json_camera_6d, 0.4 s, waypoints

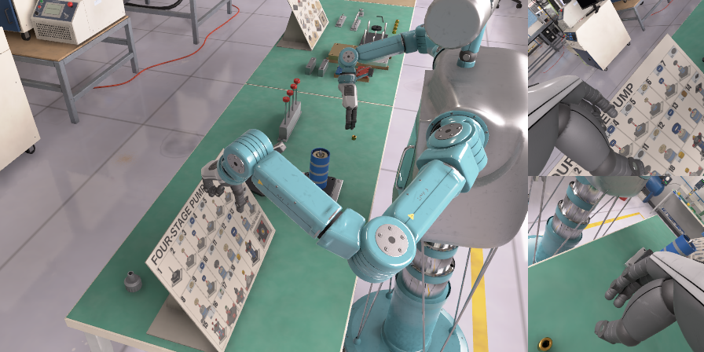R 302 -188 1680, 2 79 61, -9 61 -79, 29, tips 15 24 124, 24 67 125, 7 67 125. L -85 51 1032, 8 71 70, 79 38 -48, 44, tips 15 -6 124, 15 -87 125, 6 -44 74. Base. Camera 1783, 0 -79 -62
{"right": {"position": [0.302, -0.188, 1.680], "rotation": [0.996, 0.035, -0.084, -0.088, 0.607, -0.790], "gripper": 0.029, "thumb": [0.015, 0.024, 0.124], "index": [0.024, 0.067, 0.125], "middle": [0.007, 0.067, 0.125]}, "left": {"position": [-0.085, 0.051, 1.032], "rotation": [0.607, -0.590, 0.533, 0.791, 0.378, -0.482], "gripper": 0.044, "thumb": [0.015, -0.006, 0.124], "index": [0.015, -0.087, 0.125], "middle": [0.006, -0.044, 0.074]}, "base": [0.000, 0.000, 0.000]}

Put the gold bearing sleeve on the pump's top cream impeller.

{"right": {"position": [0.336, -0.197, 1.728], "rotation": [0.996, -0.056, 0.076, 0.095, 0.614, -0.784], "gripper": 0.024, "thumb": [0.015, 0.025, 0.124], "index": [0.024, 0.068, 0.125], "middle": [0.007, 0.068, 0.125]}, "left": {"position": [-0.084, 0.050, 1.031], "rotation": [0.607, -0.589, 0.533, 0.791, 0.378, -0.482], "gripper": 0.044, "thumb": [0.015, -0.006, 0.124], "index": [0.015, -0.087, 0.125], "middle": [0.006, -0.043, 0.074]}, "base": [0.000, 0.000, 0.000]}
